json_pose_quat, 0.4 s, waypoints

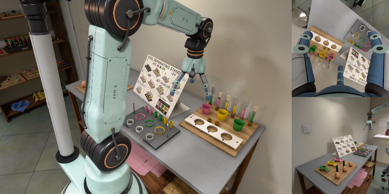R 404 -20 1176, 0 0 -100, 0 100 0, 142, tips 0 -82 147, 71 41 147, -71 41 147. Base. Camera -199 -378 1596, 57 60 -55, 71 -70 -2
{"arm": {"position": [0.404, -0.020, 1.176], "rotation": [0.000, 0.000, -1.000, 0.000], "gripper": 0.142, "thumb": [0.000, -0.082, 0.147], "index": [0.071, 0.041, 0.147], "middle": [-0.071, 0.041, 0.147]}, "base": [0.000, 0.000, 0.000]}

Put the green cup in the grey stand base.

{"arm": {"position": [0.405, -0.028, 1.171], "rotation": [-0.003, -0.007, -1.000, 0.000], "gripper": 0.131, "thumb": [0.000, -0.072, 0.147], "index": [0.062, 0.036, 0.147], "middle": [-0.062, 0.036, 0.147]}}
